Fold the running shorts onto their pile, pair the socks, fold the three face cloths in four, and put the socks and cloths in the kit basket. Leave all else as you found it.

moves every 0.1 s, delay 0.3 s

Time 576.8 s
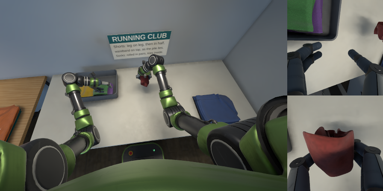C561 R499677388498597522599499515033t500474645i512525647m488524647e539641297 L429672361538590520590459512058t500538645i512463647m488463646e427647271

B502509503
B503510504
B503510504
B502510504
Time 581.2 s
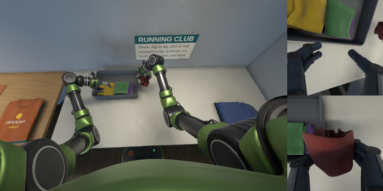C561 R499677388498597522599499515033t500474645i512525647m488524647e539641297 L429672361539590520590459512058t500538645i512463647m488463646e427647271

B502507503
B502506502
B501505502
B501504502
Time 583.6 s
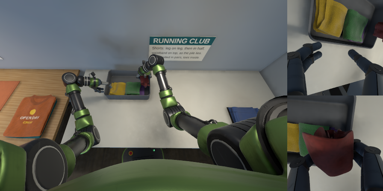C561 R499677388498597522599499515033t500474645i512525647m488524647e540641297 L429672361539590520590459512058t500538645i512463647m488463646e427647271

B502506502
B501504502
B500503501
B501502501
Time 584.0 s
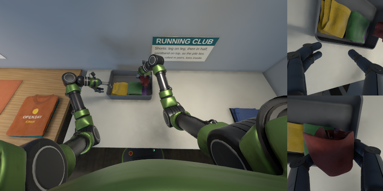C561 R499677388498597522599499515033t500474645i512525647m488524647e539641297 L429672361539590520590459512058t500538645i512463647m488463646e427647271

hold
B500501500
B500502500
B501504501
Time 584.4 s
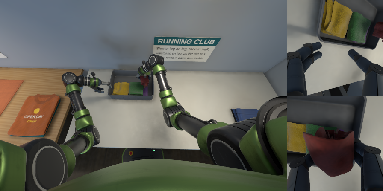C561 R499677388498597522599499515033t500474645i512525647m488524647e540641297 L429672361539590520590459512058t500538645i512463647m488463646e427647271

B502506502
B502507503
B502508503
B502508503
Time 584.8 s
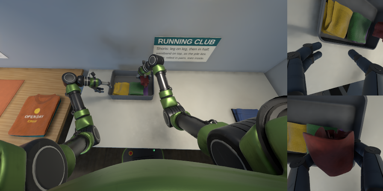C561 R499677388498597522599499515033t500474645i512525647m488524647e539641297 L429672361538590520590459512058t500538645i512463647m488463646e427647271

B502509504
B502510504
B502510504
B503509503
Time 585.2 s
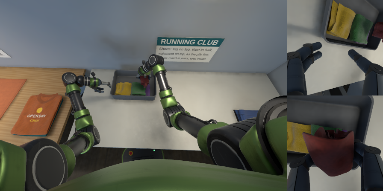C561 R499677388498597522599499515033t500474645i512525647m488524647e539641297 L429672361539590520590459512058t500538645i512463647m488463646e427647271

B503509503
B502509503
B502508503
B502507503
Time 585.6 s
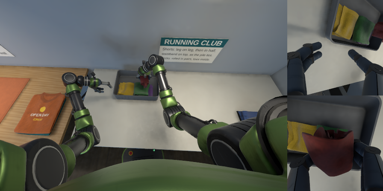C561 R499677388498597522599499515033t500474645i512525647m488524647e539641297 L429672361539590520590459512058t500538645i512463647m488463646e427647271

B501506503
B501504502
B501502501
hold
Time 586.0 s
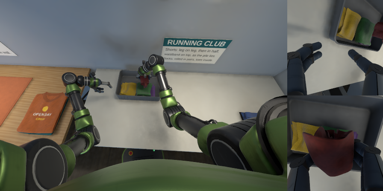C561 R499677388498597522599499515033t500474645i512525647m488524647e540641297 L429672361539590520590459512058t500538645i512463647m488463646e427647271

B500502500
B501504501
B501505502
B501504502
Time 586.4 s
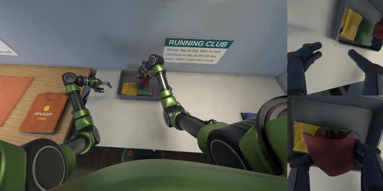C561 R499677388498597522599499515033t500474645i512525647m488524647e540641297 L429672361539590520590459512058t500538645i512463647m488463646e427647271

hold
hold
hold
hold
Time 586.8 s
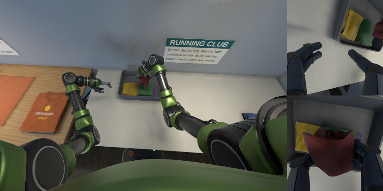C561 R499677388498597522599499515033t500474645i512525647m488524647e540641297 L429672361539590520590459512058t500538645i512463647m488463646e427647271

hold
hold
R504501504500501500500
R508503511500503500500
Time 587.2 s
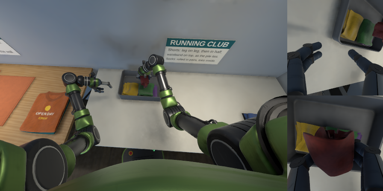C561 R499677388498597522599499515033t500474645i512525647m488524647e539641297 L429672361538590520590459512058t500538645i512463647m488463646e427647271

R515504518501505500500
R519506523501507501500
R521507526501508501500
R521507527501508501500
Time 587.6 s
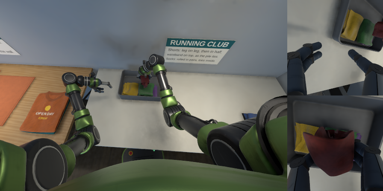C561 R500677390498597522599499514033t500474645i512525647m488524647e540641298 L429672361539590520590459512058t500538645i512463647m488463646e427647271

R521507527501507500500
R520506527501507500500
R519506524501507500500
R517505521501506501500
